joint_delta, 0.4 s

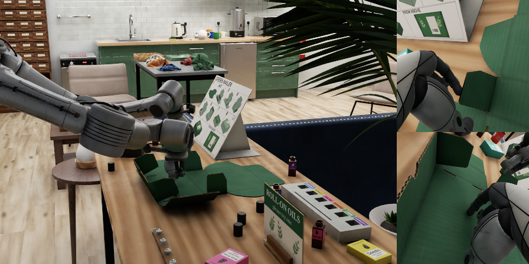R joints 60 40 -76 95 78 -41 -15, 633 -38 13, 2 0 -100, 23 97 0, 62, tips 10 -2 128, 15 107 130, 7 47 80, -11 44 71. L joints 48 17 -38 79 20 -106 90, 709 137 61, -17 -19 -97, -64 -73 25, 23, tips 15 -20 122, 18 -72 121, 7 -47 80, -11 -43 71. Torso joints 721. Base. Camera 330 -1430 571, 26 93 -26, 96 -27 -1

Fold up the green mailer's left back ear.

R489493495483510506479478t501504501i505463499m500500501r500500499 L494507500502504510487501t500499500i498496502m500500500r500500501 T499
